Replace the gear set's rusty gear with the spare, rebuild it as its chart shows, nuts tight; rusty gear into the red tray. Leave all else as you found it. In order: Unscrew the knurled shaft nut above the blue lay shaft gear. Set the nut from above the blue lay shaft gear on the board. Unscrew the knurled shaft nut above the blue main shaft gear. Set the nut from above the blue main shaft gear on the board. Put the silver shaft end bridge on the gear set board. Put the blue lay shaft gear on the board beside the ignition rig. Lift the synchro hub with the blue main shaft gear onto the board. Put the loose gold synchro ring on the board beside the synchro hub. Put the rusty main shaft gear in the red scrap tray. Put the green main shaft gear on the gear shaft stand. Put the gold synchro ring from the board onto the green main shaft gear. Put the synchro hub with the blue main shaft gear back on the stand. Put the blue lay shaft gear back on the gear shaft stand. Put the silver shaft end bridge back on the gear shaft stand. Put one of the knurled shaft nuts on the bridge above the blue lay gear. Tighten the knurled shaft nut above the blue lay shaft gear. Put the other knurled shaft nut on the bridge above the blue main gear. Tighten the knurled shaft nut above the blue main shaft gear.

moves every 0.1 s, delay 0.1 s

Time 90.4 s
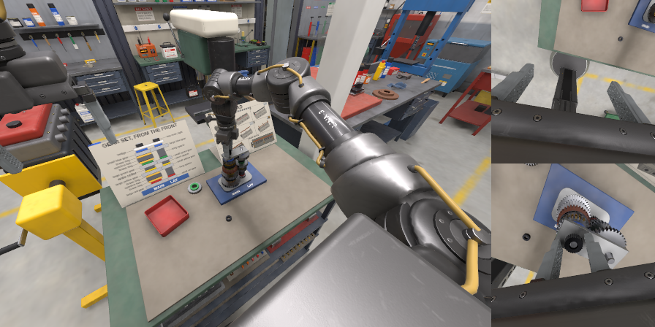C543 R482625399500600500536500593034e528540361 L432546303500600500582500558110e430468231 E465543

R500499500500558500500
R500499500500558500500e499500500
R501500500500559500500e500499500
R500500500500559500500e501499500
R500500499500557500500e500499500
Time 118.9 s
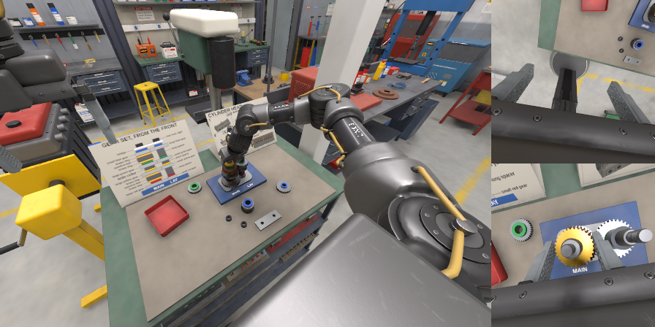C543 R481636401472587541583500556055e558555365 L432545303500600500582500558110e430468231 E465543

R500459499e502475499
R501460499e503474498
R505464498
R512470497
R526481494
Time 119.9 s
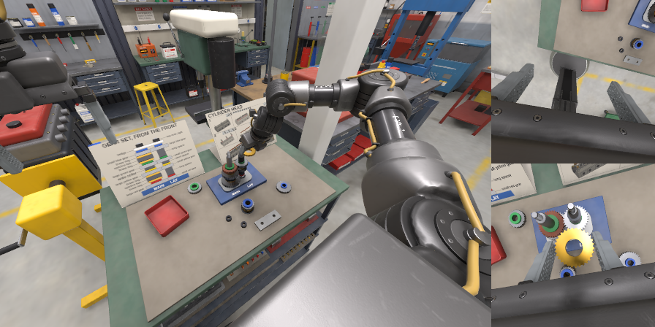C543 R506618394472587542583500556055e581544360 L432546303500600500582500558110e430468231 E465543

R528557479e526526490
R520563480e518529493
R517565481e513532493
R518567481e511533493
R515566484e504532495
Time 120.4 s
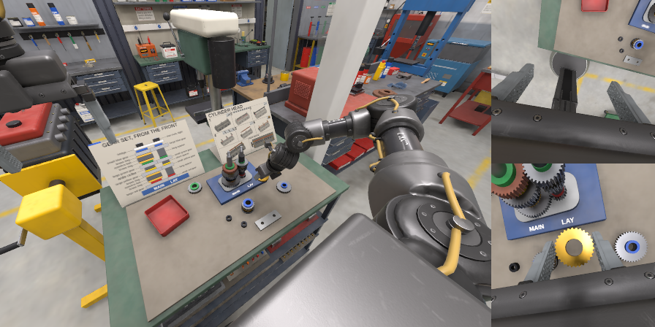C543 R519648384472587541583500556055e595558355 L432545303500600500582500558110e431468231 E465543

R511562489e496532497
R506552493e493527499
R501538497e492521500
R499524500e493513501
R499514500
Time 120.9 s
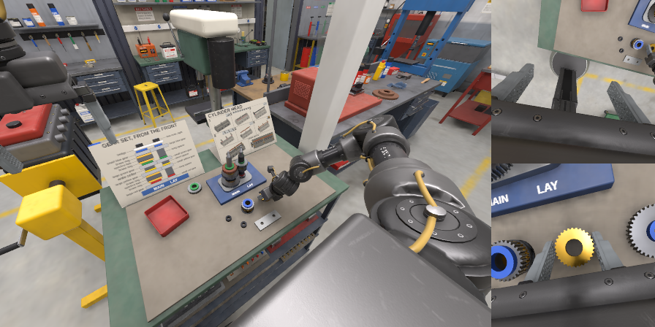C543 R523674380472587541583500556055e594572354 L432545303500600500582500558110e430468231 E465543

R500506500
hold
R500500499
hold
hold
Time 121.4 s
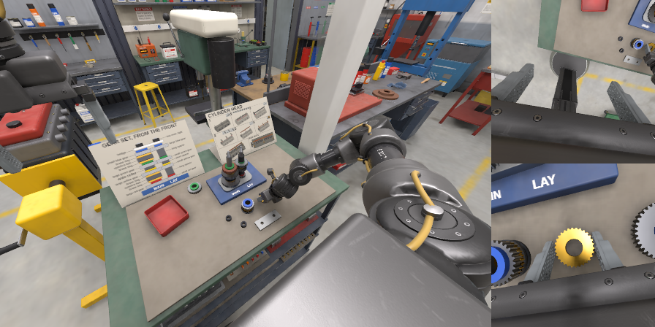C543 R523677380472587542583500556055e592574354 L432545303500600500582500558110e430468231 E465543

R500500500500500500515
hold
hold
hold
hold
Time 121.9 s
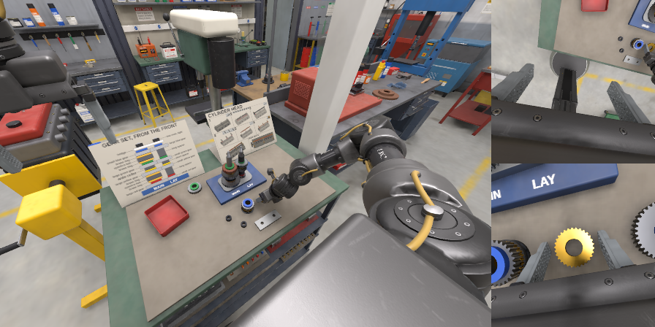C543 R523677380472587541583500556070e592574354 L432545303500600500582500558110e430468231 E465543

hold
R500495499
R500484499
R499469500
R498453501
R489445502
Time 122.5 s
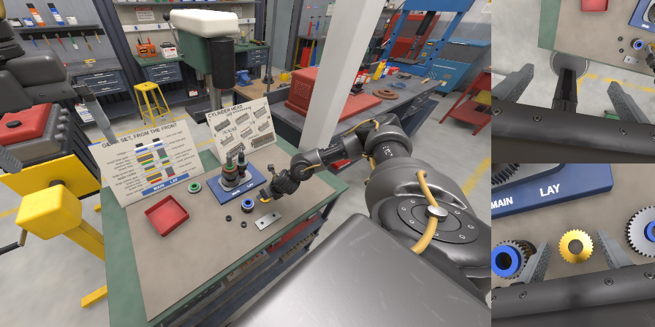C543 R523668380472587541583500556070e595571354 L432545303500600500582500558110e430468231 E465543

R476447504e486474510
R460452507500500500483e466475518
R448456510
R443460511
R446464512
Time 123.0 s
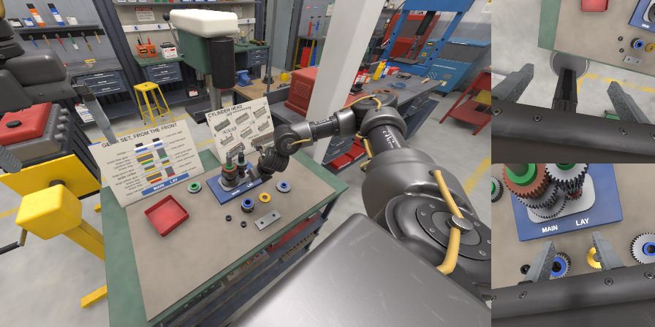C543 R506643383471586542583500556053e586558359 L432545303500600500582500558110e430468231 E465543

R454477516
R464495523
R471509528
R478517529
R482517526500500500500
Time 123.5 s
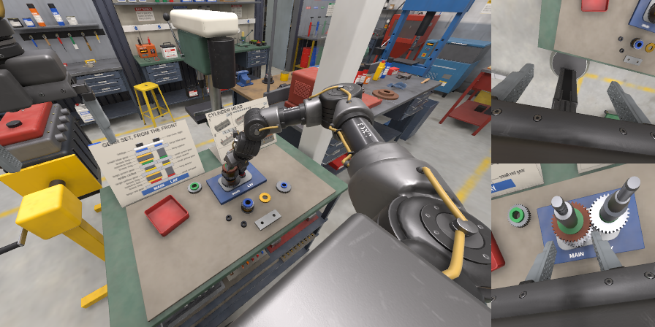C543 R486638394472587541583500556053e565554365 L432545303500600500582500558110e430468231 E465543

R487514520e483506501
R491509512
R497503506
hold
R501500500
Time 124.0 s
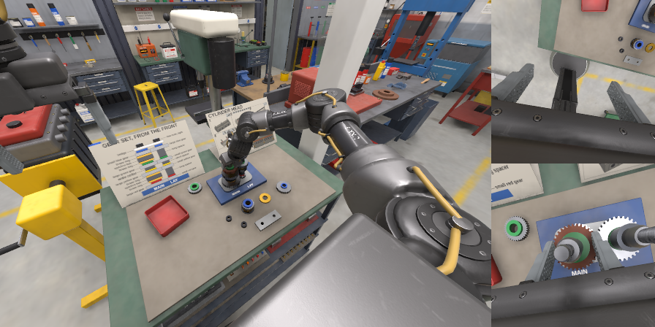C543 R481644401472587541583500556053e557558365 L432546303500600500582500558110e430468231 E465543

hold
hold
hold
R500499499500500500460
R500499499500500500460
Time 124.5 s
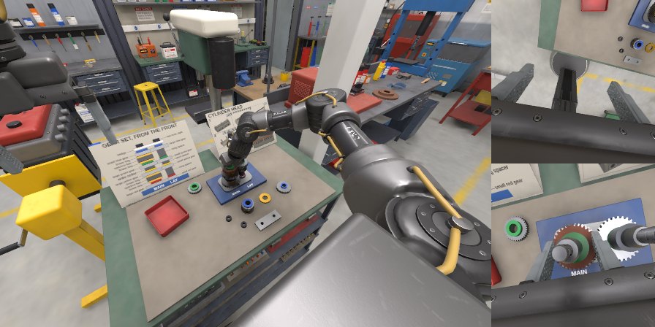C543 R481644401472587541583500556053e557558365 L432546303500600500582500558110e430468231 E465543

R500499500500500500460
R500500500500500500460
R500500500500500500490
R500500500500500500490
R500495500500500500490
R500486500
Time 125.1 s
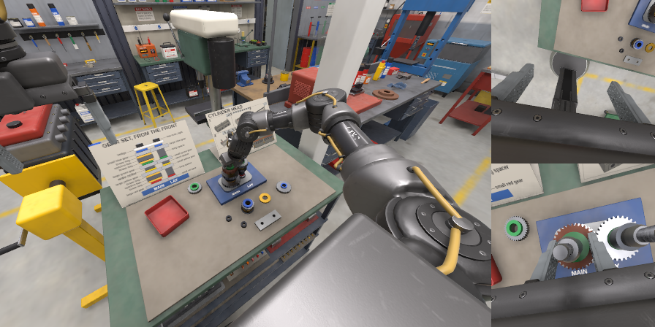C543 R481644401472587541583500556044e557558365 L432546303500600500582500558110e430468231 E465543

R500473500
R500463500
R500459500
R500458500
R500458500
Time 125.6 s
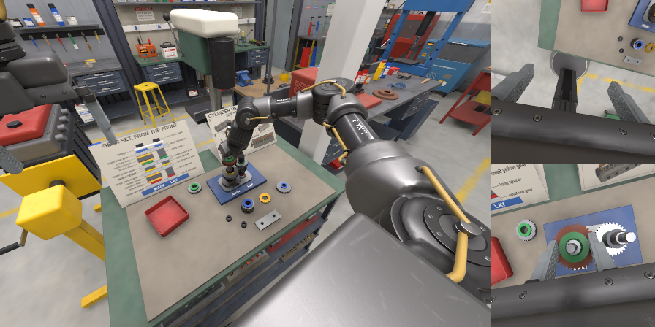C543 R481629401472587541583500556044e559551365 L432546303500600500582500558110e430468231 E465543

R500457500
R496461497e499475497
R489469492500499500500
R478481483500497500500
R464493473501496500500
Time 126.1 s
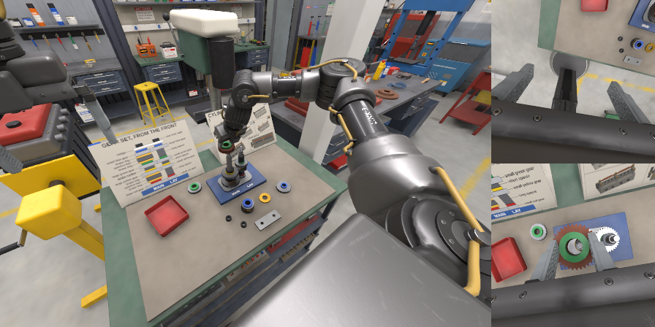C543 R479611399472587541582500557044e558540364 L432545303500600500582500558110e430468231 E465543

R454503466501496500500
R448511462500495500500
R448518462500494500500
R449526463500494500500e449513494
R453533464500494500500e451518492
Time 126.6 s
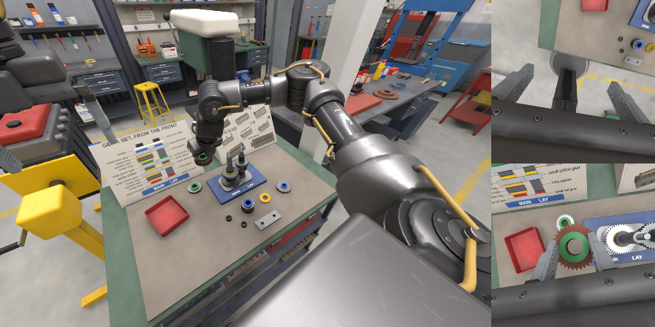C543 R455616382468587539577500564044e538541363 L432545303500600500582500558110e431468231 E465543

R456537466500494500500e455523490
R457539466500494501500e455526488
R457539467500494501500 Le502500500
R455539466500494500500
R455539466500495500500
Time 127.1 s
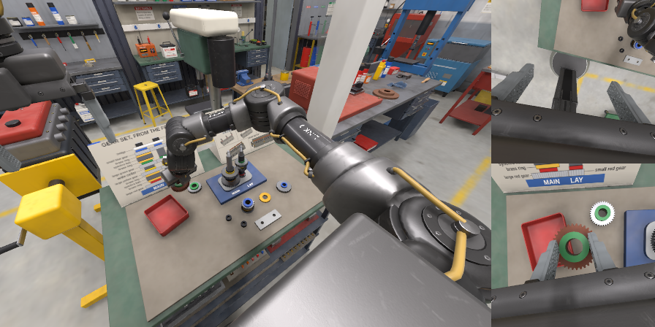C543 R432636365464587535570500572044e514552357 L432545303500600500582500558110e431468231 E465543

R460539469500496500500
R467539475501497501500
R478536483501498501500
R490530492
R498520498
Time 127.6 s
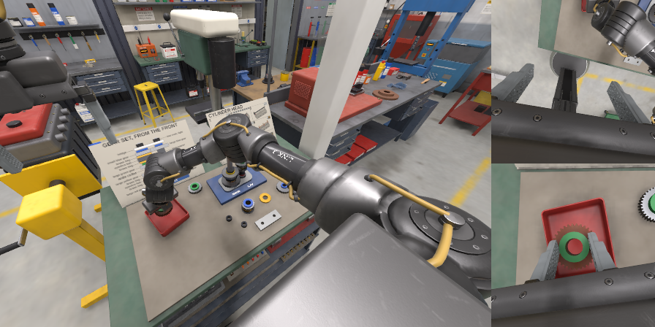C543 R415656352462587533566500575044e496567346 L432545303500600500582500558110e431468231 E465543

R502510501
hold
hold
hold
R500508500
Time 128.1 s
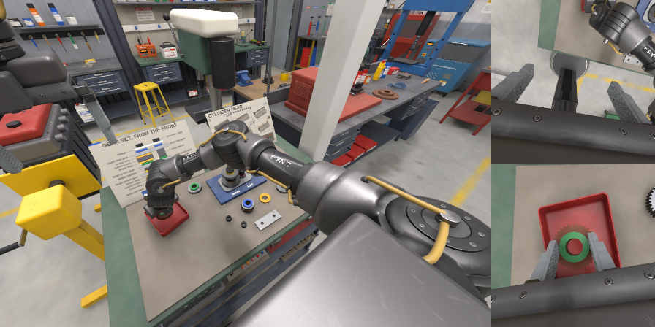C543 R415660352462586533566500575044e495572344 L432545303500600500582500558110e431467231 E465543

R501518500
R501525500
R500522501500500500500
R501517500
R501511499
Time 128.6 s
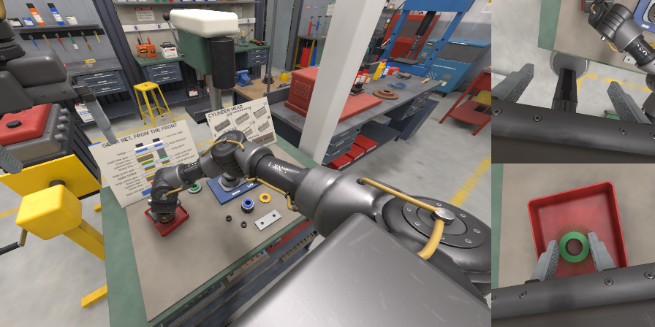C543 R415670352462587533566500575044e494577342 L432545303500600500582500558110e431467231 E465543

R500504499
hold
R501500499
hold
hold
R500501500500500500512
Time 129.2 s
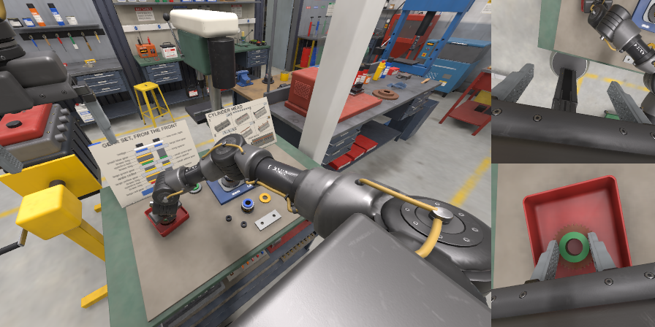C543 R415672352462587533566500575044e494580341 L432545303500600500582500558110e431468231 E465543

hold
hold
hold
R500500500
hold
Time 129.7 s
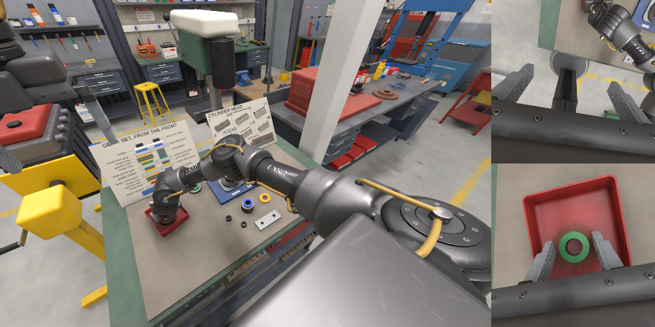C543 R415672352462587533566500575056e494580341 L432545303500600500582500558110e431468231 E465543

R500494500
R500483500
R501469502500501500500
R502458505500503500500
R508460514500505500500
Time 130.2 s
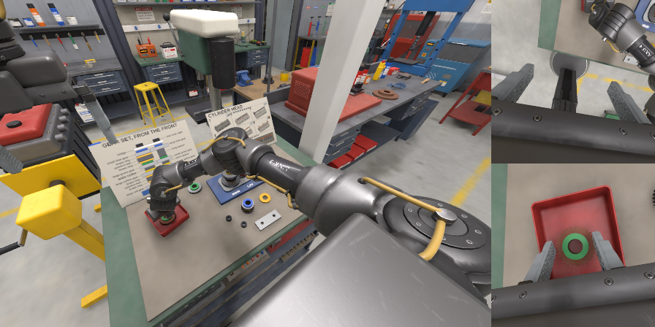C543 R415664353463586533566500575056e494576343 L432545303500600500582500558110e431468231 E465543

R514473527500506500500
R523489543500507500504
R528498555500508500500e523494516
R532503562500509500500
R532504562500508500500
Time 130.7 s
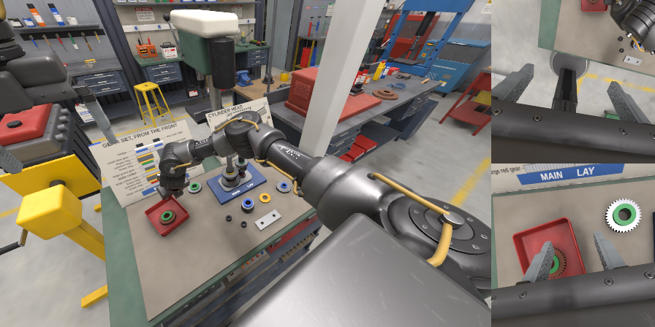C543 R425655372467586538575500566060e502568351 L432546303500600500582500558110e431468231 E465543

R529510555500508500500
R522519540500507500500
R513526524500505500500
R506527511500503500500
R501522502500502500500
